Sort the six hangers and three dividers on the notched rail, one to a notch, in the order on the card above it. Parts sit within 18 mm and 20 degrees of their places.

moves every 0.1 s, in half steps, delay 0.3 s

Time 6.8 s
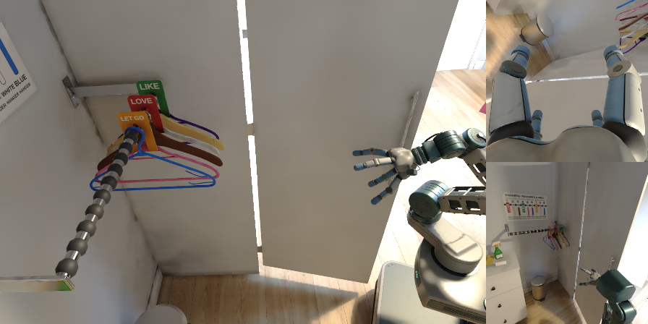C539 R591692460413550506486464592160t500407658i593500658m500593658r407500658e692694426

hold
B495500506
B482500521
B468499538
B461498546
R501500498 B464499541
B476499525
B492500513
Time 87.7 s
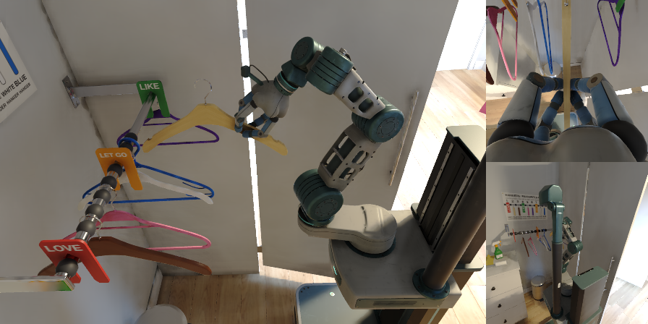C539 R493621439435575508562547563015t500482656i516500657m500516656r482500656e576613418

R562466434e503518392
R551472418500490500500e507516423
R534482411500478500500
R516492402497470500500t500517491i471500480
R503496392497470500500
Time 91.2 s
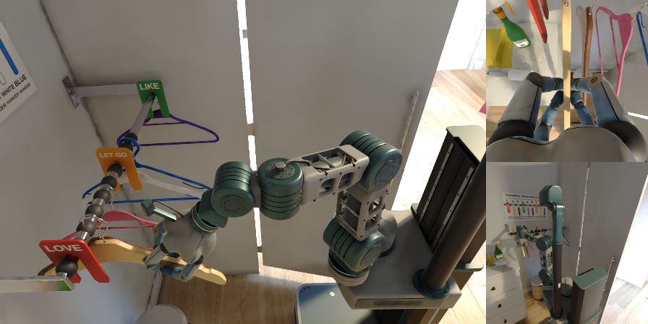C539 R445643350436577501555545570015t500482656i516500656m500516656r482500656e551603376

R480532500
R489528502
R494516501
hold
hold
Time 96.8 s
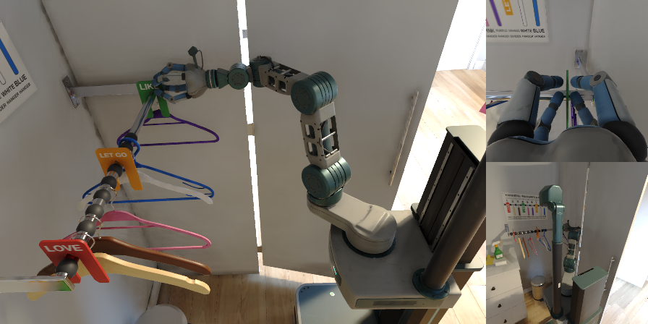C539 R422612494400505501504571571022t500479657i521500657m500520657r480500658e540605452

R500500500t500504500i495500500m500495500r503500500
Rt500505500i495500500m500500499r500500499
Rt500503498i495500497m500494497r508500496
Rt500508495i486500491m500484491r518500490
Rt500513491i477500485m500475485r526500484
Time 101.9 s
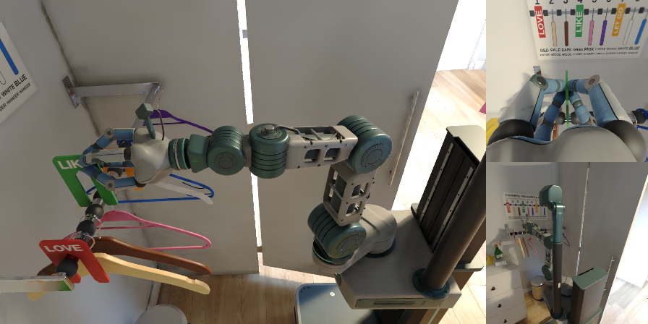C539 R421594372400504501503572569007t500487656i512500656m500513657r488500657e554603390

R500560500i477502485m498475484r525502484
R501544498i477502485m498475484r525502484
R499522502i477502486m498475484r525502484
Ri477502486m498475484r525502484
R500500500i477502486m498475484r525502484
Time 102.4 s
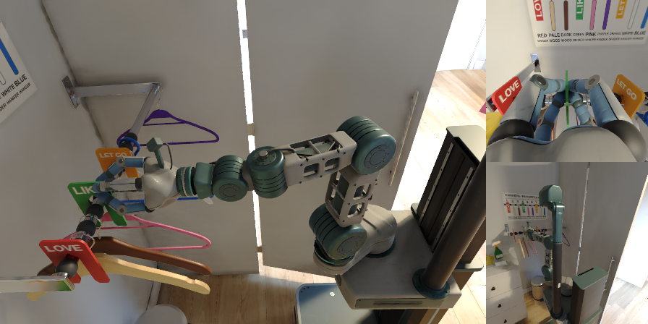C539 R421610372400504501503572569007t500487656i512500656m500513657r488500657e555603389

Ri477502485m498475484r525502484
Rt500509496i483501490m499481489r520501489
R500502500t500503499i494500497m499493497r507500497
Rt500499500i501500500m500501500r499500500
R500502500t500497500i503500500m500503500r497500500
R500502500t500495499i505500499m500504499r495500499
Rt500483500i517500500m500517499r482500499
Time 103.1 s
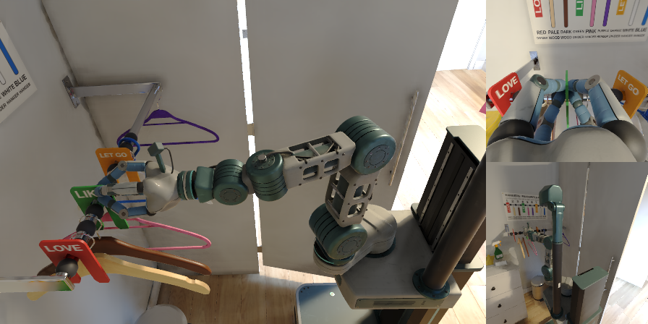C539 R421611372400504501503572569009t500486657i513500657m500514657r487500658e555603389

R500504500t500483501i517500500m500519499r480500499
Rt500491501i511500501m500512500r488500500
R504502501m500503501r497500501
R522500501r501500501
R544496501i499500500
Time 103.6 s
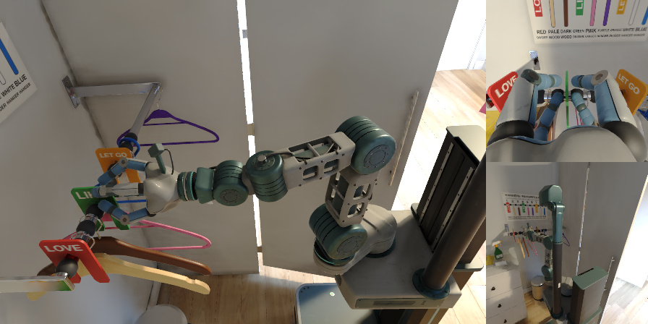C539 R421612372400504501503572569043t500469657i529500657m500530657r469500657e555603389

R568492506i499500500
R575494516
R555504546499502492500
R528512576499500484500
R509518599500500480500
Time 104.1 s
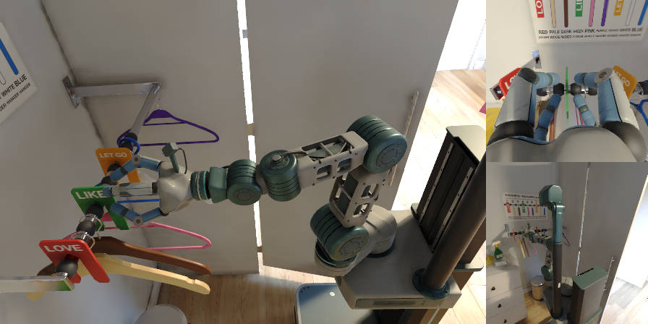C539 R432611372400504500503572569043t500469657i531500657m500531658r469500658e567605392

R503520607500500480500
R501520606502500481500
R500520607502500481500
R499522609500500480500
R501520608500498480500
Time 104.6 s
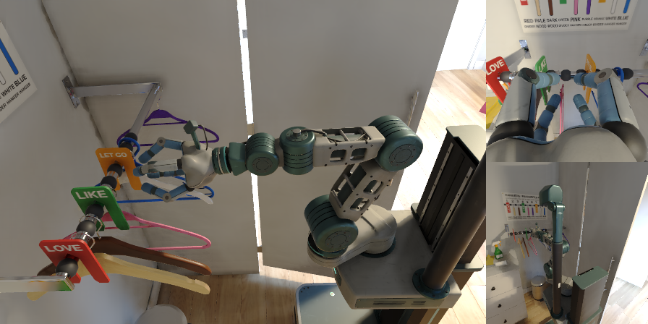C539 R438615394402518501513571569042t500469657i530500657m500531658r469500658e574610399

R501522608500498480500
R501520608500500480500
R500522607500500480500
R498522606500500480500
R500522607499500482500
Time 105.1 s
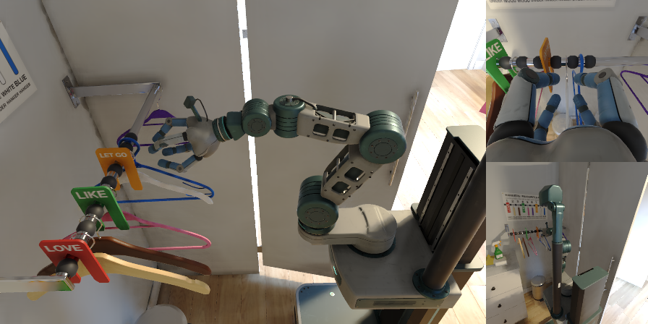C539 R438621423406535501526567569042t500469657i530500657m500531658r469500658e568609408

R500522607500498483500
R500522607502498481500
R500520607500500480500
R500520607499500482500
R500522607500500483500
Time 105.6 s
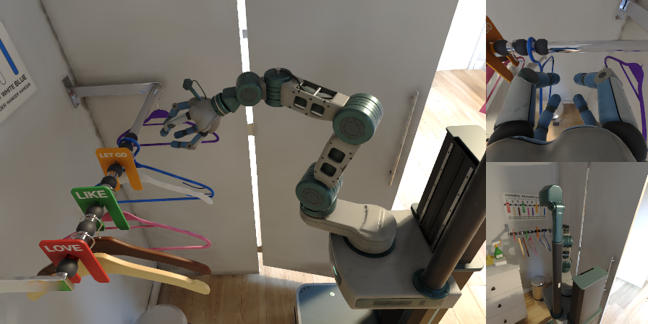C539 R439628451414551501537561570042t500469657i530500657m500531658r469500658e556604423

R500522607502500481500
R499522604502500481500
R499522602500500483500
R499520594499500484500
R499514574500500487500
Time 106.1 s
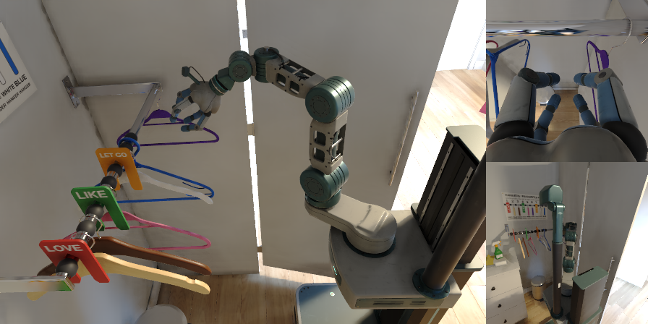C539 R439634480424565501547553570042t500469657i530500657m500531658r469500658e543603445

R499510552500500493500
R499504524
R500500507500500500500
hold
hold
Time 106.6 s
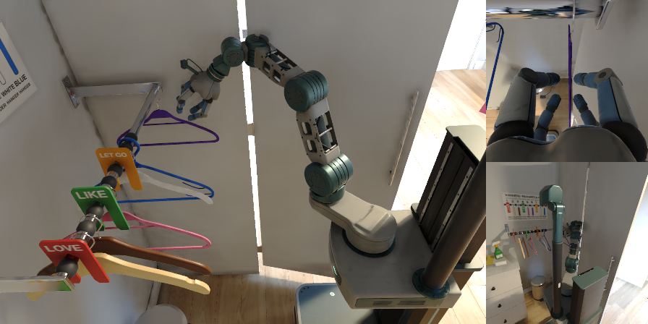C539 R440638499433574501553548570042t500469657i530500657m500531658r469500658e535609463

R487512500500500493500t500504501i495500500m500494500r506500500
R477526500501500486500
R470538500501500486500t500505500i495500500m500494500r506500500
R472538501500500487500t500506500i495500500m500494500r506500500
R474532498t500506500i495500500m500494500r506500500
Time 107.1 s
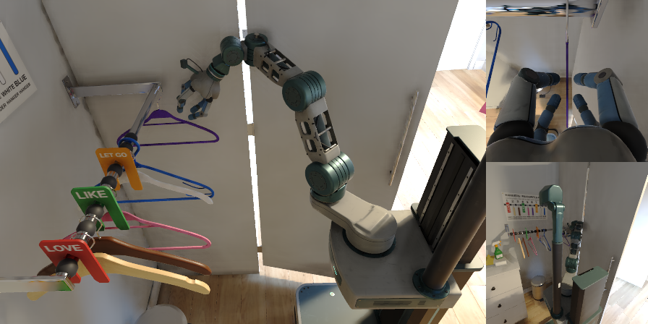C539 R439640500435576501554546570038t500471658i528500658m500528658r472500658e531612467

R476530502t500506500i495500500m500494500r506500500
R487516498t500506500i495500500m500494500r506500500
R496502499t500506500i495500500m500494500r506500500
Rt500506500i495500500m500494500r506500500
Rt500506500i495500500m500494500r506500500
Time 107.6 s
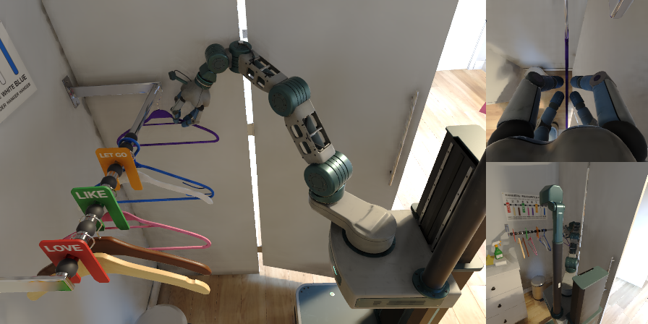C539 R432649500441581500558542570020t500480658i521500658m500519658r481500658e525615467

Rt500501499i495500500m500499499r502500499
Rt500505497i494500497m500493496r507500496
Rt500511493i485500491m500482490r517500490
Rt500517490i477500485m500474484r526500484
Rt500518490i475500484m500473483r527500483
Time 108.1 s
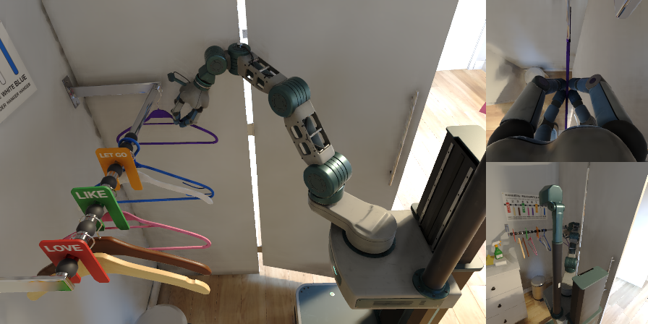C539 R431649500441581501558542570011t500485658i516500658m500515659r485500659e525615467

Ri476500485
hold
Rt500516491
R501498498
R506486489
R511474478
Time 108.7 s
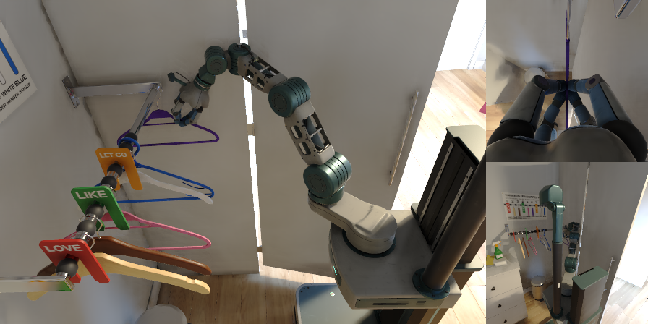C539 R431649500441581501558542570005t500488657i513500656m500512657r488500657e525615467

R518464469
R528462463
R540466460
R550468457
R561470445
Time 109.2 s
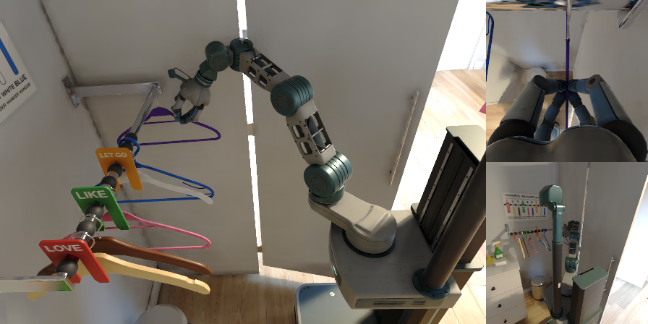C539 R435642494441581501558542570005t500488657i513500656m500512657r488500657e528612464

R566470435
R569470421500504500500
R566470415500508500500
R565468409498510499500e558494419
R564468411498508499500
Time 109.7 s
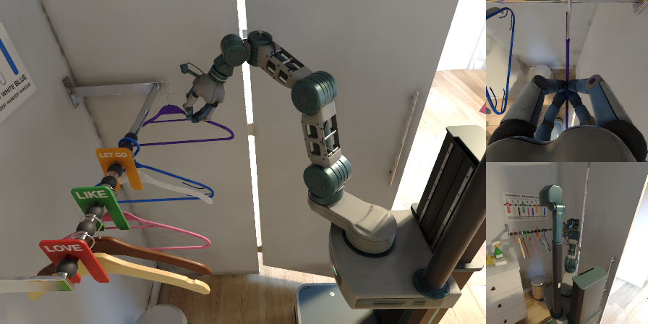C539 R451634479440580502558542569005t500488657i513500656m500512657r488500657e544603447

R565468413500508497500
R568464416501508498500e568510473
R571460421500506500500e579512504
R577458427498504499500e581512528
R580454433498502499500e575514536
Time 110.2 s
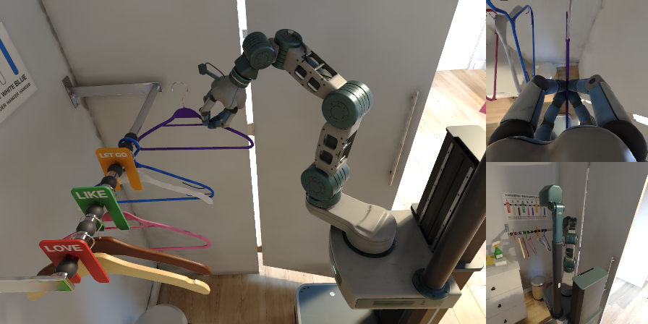C539 R468625455440580507564542565005t500488657i513500656m500512657r488500657e561604430

R580454433498502499500e560518530
R577454427498502499500e539522512
R569458421e516524489
R554468411500492500500e501522476
R538478399500482500500e492520467
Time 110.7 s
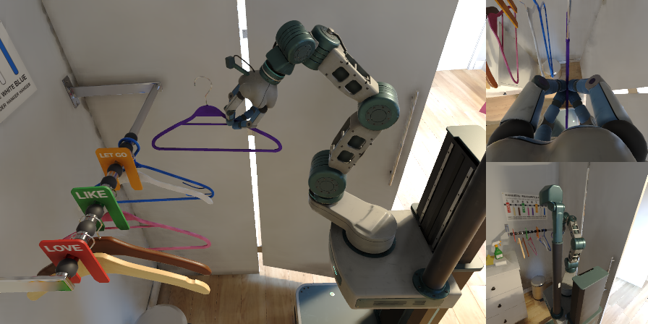C539 R489613437440580509566543562005t500488657i513500656m500512657r488500657e579609434

R520488393500476500500e487514458
R501496388501474498500e483506450
R474512398500478497500e484500438
R449526414498486499500e487496430
R424538441498498499500e488492419
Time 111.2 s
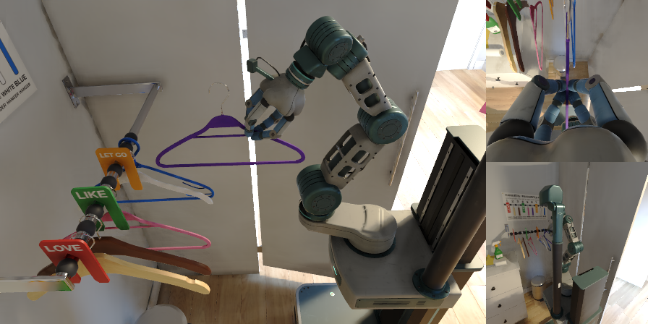C539 R498608410439579500555543572005t500488657i513500656m500512657r488500657e577614424

R409548462500506500500e483486405
R400552473500510500500e477480393
R400552477499510502500e470474390
R399552485499508502500e459470407
R399552495e449472434
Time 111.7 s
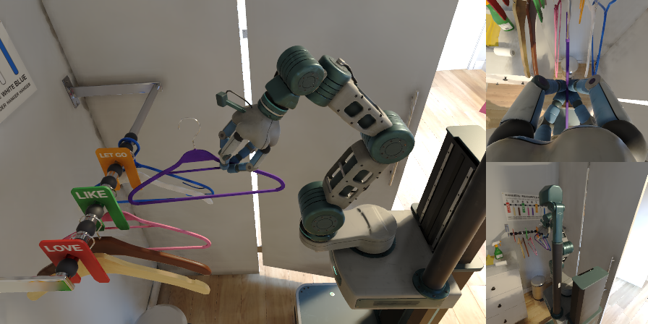C539 R478619395441581498555542572005t500488657i513500656m500512657r488500657e572610401

R400550503e443476463
R406546505e440482483
R425536504502502501500e449490494
R448526503
R472512501
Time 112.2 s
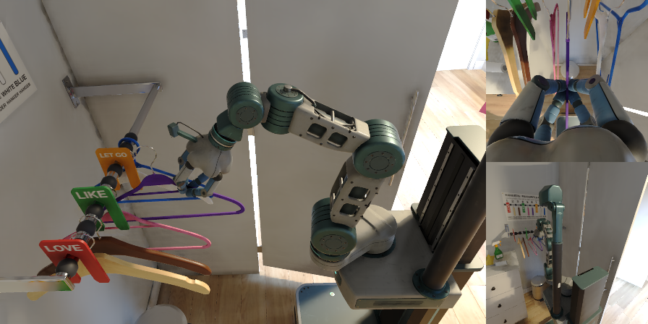C539 R452633393441581500558542570005t500488657i513500656m500512657r488500657e558604387

hold
R499500502500500503500
R499500502
hold
hold
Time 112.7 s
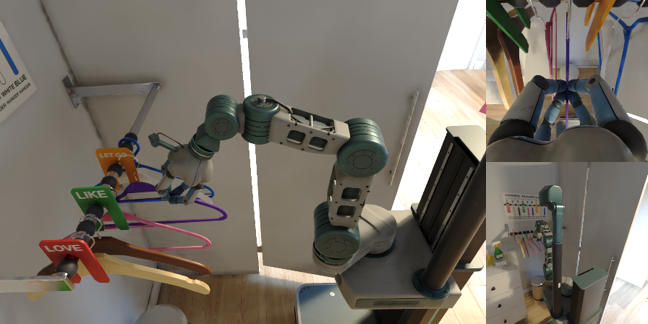C539 R445636393441581501558542570005t500488657i513500656m500512657r488500657e553603387

hold
R480508500502500504500t500515492i476500484m499474483
R460516500502500507500
R451524498501500506500
R453528500501500506500
R460532503
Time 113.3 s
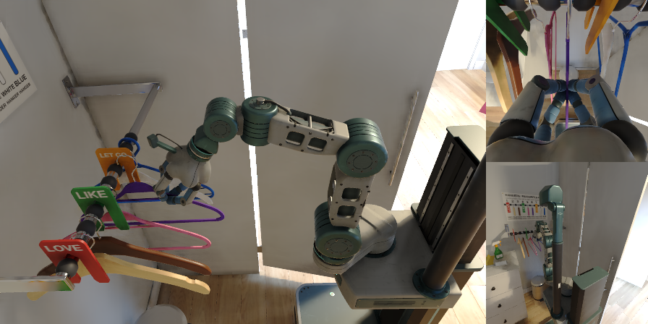C539 R441638394439579502557542570005t500488657i513500656m500512657r488500657e551603387

R468534499
R480532500
R489528502
R496514502
hold
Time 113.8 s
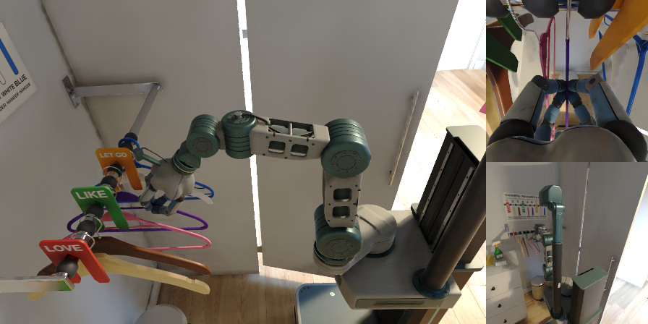C539 R431647394438578502556543571005t500488657i513500656m500512657r488500657e544603387

R500500500
hold
Rt500512494i481500489m499480488r520500488
R500500500t500504498i493500496m500493496r507500496
R500502500t500499500i501500500m500501500r499500500
Rt500497500i503500500m500503500r497500500
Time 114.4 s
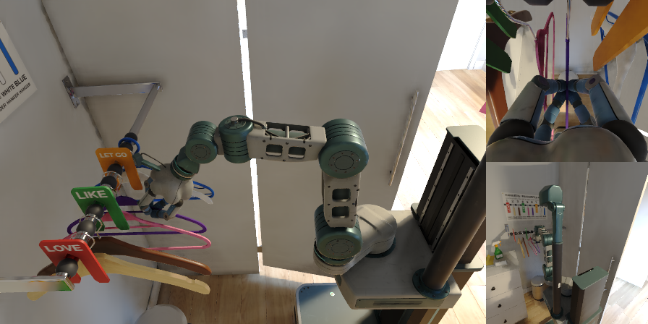C539 R431649394437578502556543571005t500488657i513500656m500512657r488500657e543603387

R500502500t500495500i504500500m500504500r496500500
R500502500t500483500i517500500m500517500r482500500
R503500500t500477499i525500499m500524499r475500499
R512488501t500485500i515500500m500517499r482500499
R523472500t500495500i505500500m500507500r493500500
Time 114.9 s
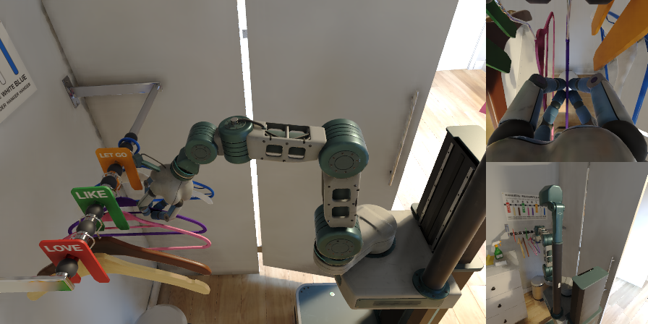C539 R431649394437578502556543571021t500479657i520500657m500520658r481500657e543603387

R537454500i499500501r500500501
R546442499m500499501
R550434500m500499500
R553432500r501500500
R550434500
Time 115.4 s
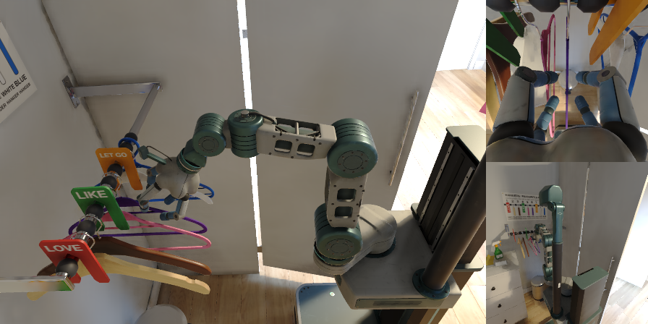C539 R438640393437578502556544571051t500465657i535500657m500535658r465500658e550603387

R546442499
R536454499
R526466499
R513482500
hold
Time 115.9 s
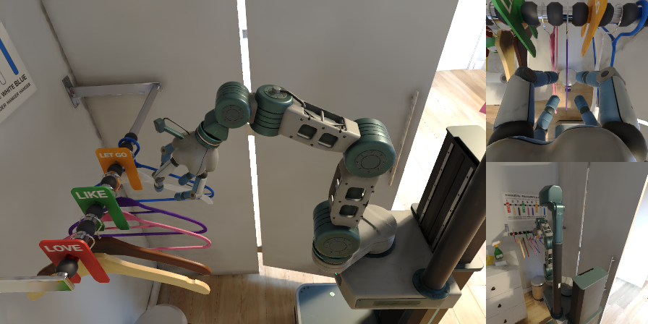C539 R450625393437578502556544571050t500465657i535500658m500535657r465500658e557603387

hold
hold
hold
hold
hold
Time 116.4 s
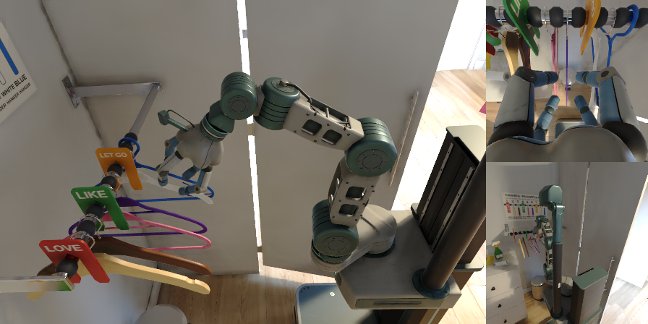C539 R452622393437578502556543571050t500465657i535500658m500535657r465500658e557604388

hold
hold
hold
hold
hold
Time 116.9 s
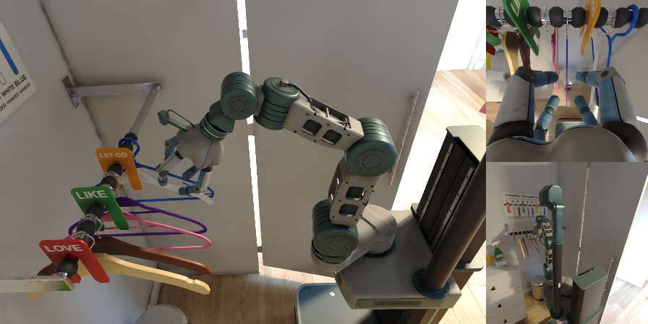C539 R452622393437578502556543571050t500465657i535500658m500535657r465500658e557604388

hold
hold
hold
hold
hold
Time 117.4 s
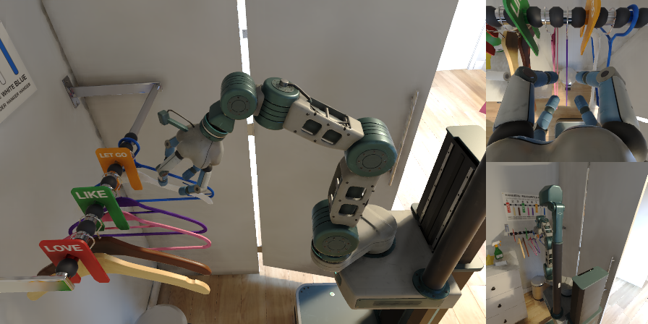C539 R452622393437578502556543571050t500465657i535500658m500535657r465500658e557604388

done
